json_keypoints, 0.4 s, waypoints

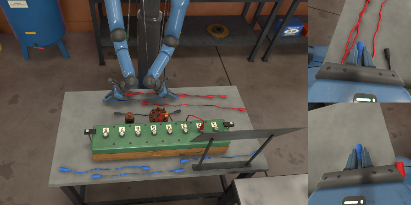R 527 -146 844, 19 -68 -71, -96 -26 0, 18. L 406 261 844, -24 67 -70, 94 33 0, 17. Base. Camera 1406 258 2038, -61 -7 -79, -18 98 5
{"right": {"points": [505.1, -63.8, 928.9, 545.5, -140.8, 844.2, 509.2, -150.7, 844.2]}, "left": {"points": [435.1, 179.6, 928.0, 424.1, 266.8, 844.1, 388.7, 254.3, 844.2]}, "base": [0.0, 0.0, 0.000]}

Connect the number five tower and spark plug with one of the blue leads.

{"right": {"points": [513.9, -50.3, 1037.8, 540.0, -121.2, 944.1, 520.3, -124.7, 943.4]}, "left": {"points": [420.5, 202.8, 1024.8, 434.6, 273.4, 928.2, 415.3, 269.6, 924.7]}, "base": [-0.1, 0.1, 0.000]}
